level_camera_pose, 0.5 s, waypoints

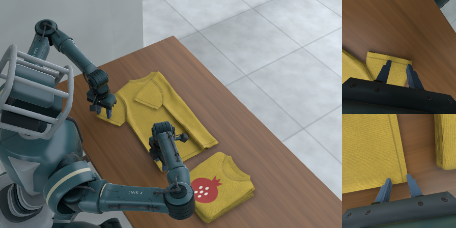R 13 1305 812, 0 100 0, 53 0 -85, 39. L -232 1306 1052, 1 100 1, -90 0 43, 40. Base. Camera 2132, 3 78 63, 100 -4 0
R503826453500600500553500415039 L442826513501600501410500543040 B500500500

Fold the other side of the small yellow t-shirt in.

R503830453500600500553500415036 L441830513501600501410500544037
